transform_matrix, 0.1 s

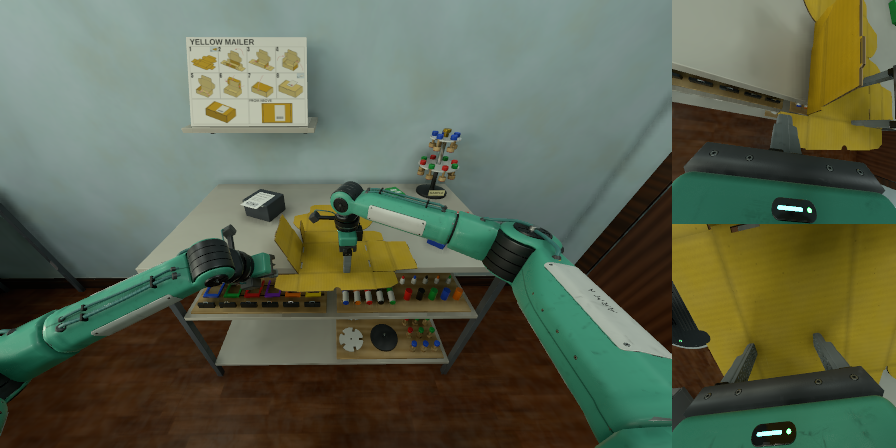R 649 -30 815, 0 0 -100, 100 5 0, 84. L 567 173 834, 56 -31 -76, -1 -93 37, 0. Base. Head 0 35. Camera 141 1 1299, 82 0 -57, 0 -100 0
right matrix: -0.047 0.999 -0.002 0.649 0.999 0.047 0.001 -0.030 0.001 -0.002 -1.000 0.815; gripper: 0.084
left matrix: 0.825 -0.008 0.565 0.567 0.203 -0.929 -0.309 0.173 0.527 0.370 -0.765 0.834; gripper: 0.000
base: 0.000 0.000 0.000
head: -0.001 0.610

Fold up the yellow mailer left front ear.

right matrix: -0.047 0.999 -0.023 0.648 0.999 0.047 0.001 -0.030 0.002 -0.023 -1.000 0.808
left matrix: 0.903 -0.004 0.429 0.568 0.236 -0.831 -0.504 0.197 0.359 0.557 -0.749 0.815
head: -0.004 0.611
